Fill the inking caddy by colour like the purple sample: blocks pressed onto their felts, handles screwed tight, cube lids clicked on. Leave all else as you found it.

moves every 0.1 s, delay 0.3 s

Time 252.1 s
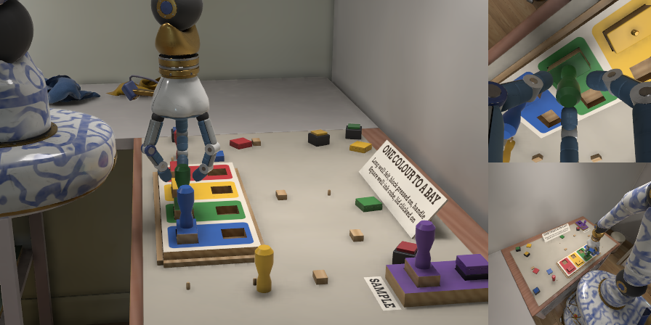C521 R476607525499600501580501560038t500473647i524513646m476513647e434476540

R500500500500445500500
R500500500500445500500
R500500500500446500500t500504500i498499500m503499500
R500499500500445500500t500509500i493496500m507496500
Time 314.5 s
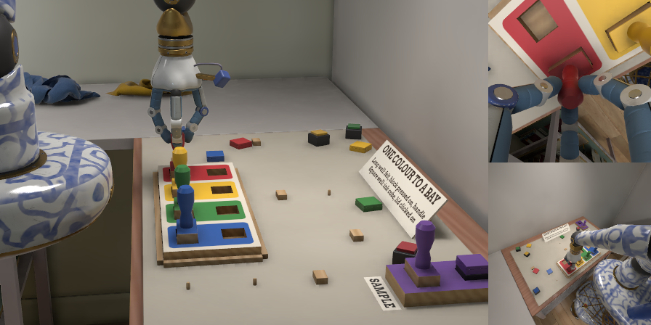C521 R473608567498600500412498452019t500483646i516509646m485509646e412491565

R500500500500488500500t500498499i502501499m498501499
R500500500500475500500t500494500i505503500m495503500
R500500500500461500500t500493500i506504500m494503500
R500500500501451500500t500494501i504503501e511490486
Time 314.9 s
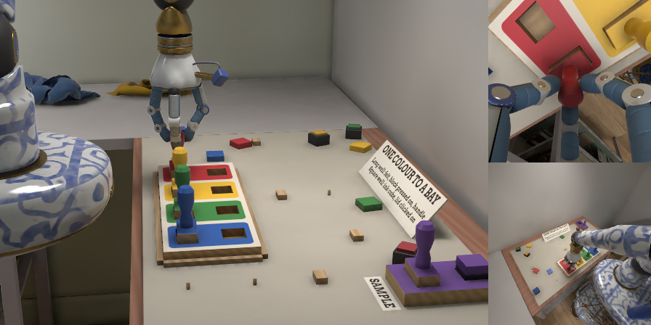C521 R472608566499600499412499452024t500481646i518510646m483510646e411491565

R500499500501446500500
R500499500501445499500
R501500500501446499500
R500500500501445500500
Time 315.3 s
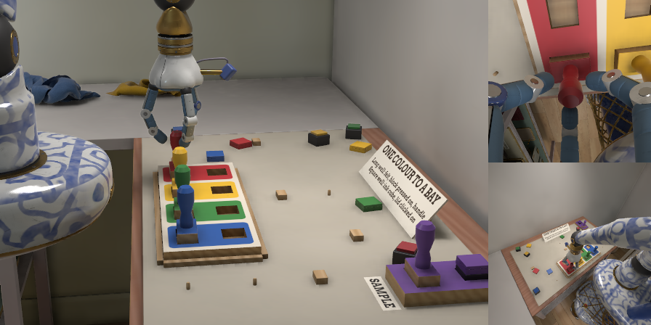C521 R472608567498600500455499410036t500474646i523514646m478513646e415488560

R500500500500445500500
R500499500500446499500
R500499500501446499500
R500500500501445500500
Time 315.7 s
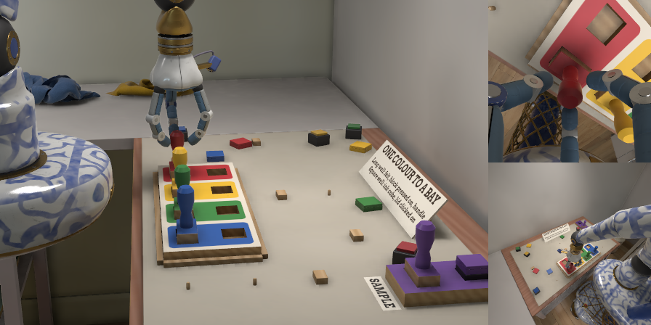C521 R472608567498600500534500406038t500473647i524514647m477513646e420484553

R500500500500446500500
R500500500500445500500e507497492
R499500500500446500500
R499500500500445500500
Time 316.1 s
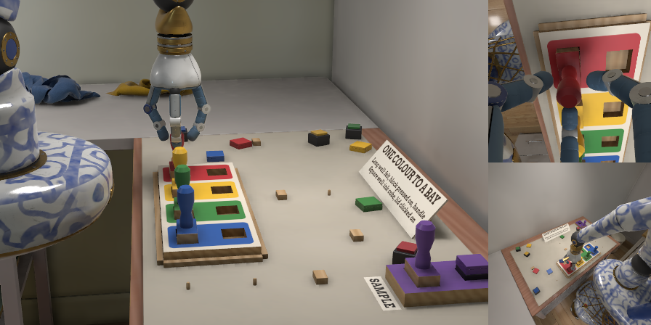C521 R472608567498600500592501460038t500473647i524514647m477513646e425481547

R500500499501445500500
R500499499501445500500
R500500499500446500500
R500500500500445499500
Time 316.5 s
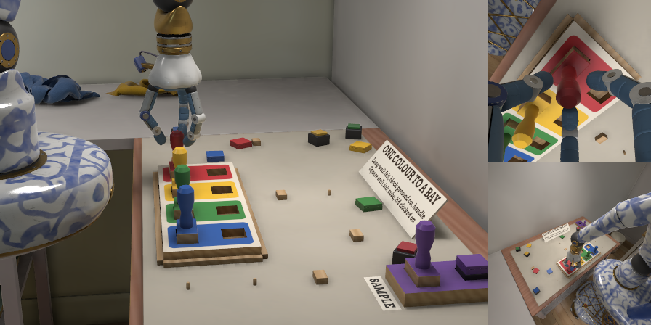C521 R472608567498600499592502538038t500473647i524514647m477513646e428480543

R500500500500445500500
R500499499500446500500
R500500499500446500500
R500500500500446500500
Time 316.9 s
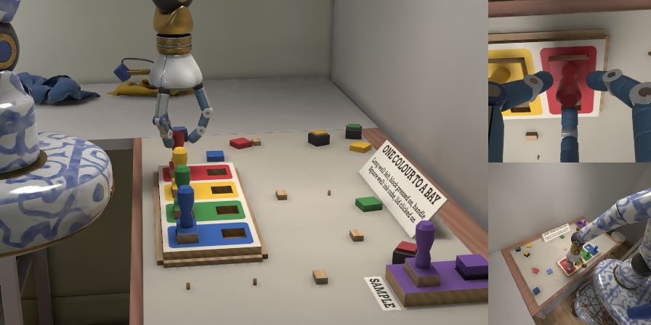C521 R472608567498600500536501593038t500473647i524514647m477513646e432479539

R500500500500446500500
R501500500500445500500e505500495
R501500499500445500500
R500500500500445500500
